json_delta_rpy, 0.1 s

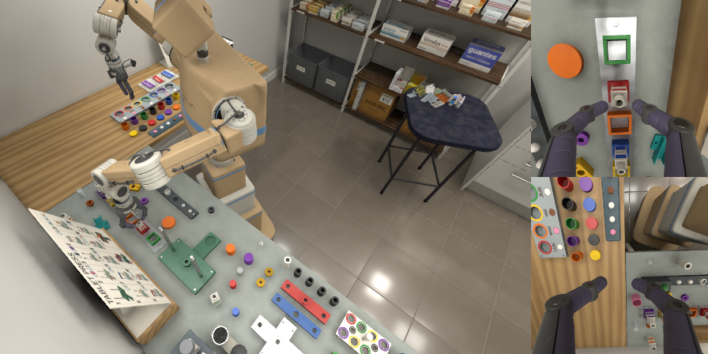R 274 -368 300, 0 0 -100, -26 97 0, 32, tips 0 -25 146, 0 24 146. L 453 149 77, 2 1 -100, 94 34 2, 31, tips 0 25 146, 0 -23 147. Base. Camera 308 839 1081, -34 -50 -80, -85 52 4

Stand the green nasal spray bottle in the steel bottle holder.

{"left": {"position": {"x": -1.2, "y": 8.5, "z": 20.7}, "grip": 0.33, "thumb": {"thumb_x": 0.0, "thumb_y": 3.2, "thumb_z": 0.0}, "index": {"index_x": 0.0, "index_y": -2.7, "index_z": 0.1}}}
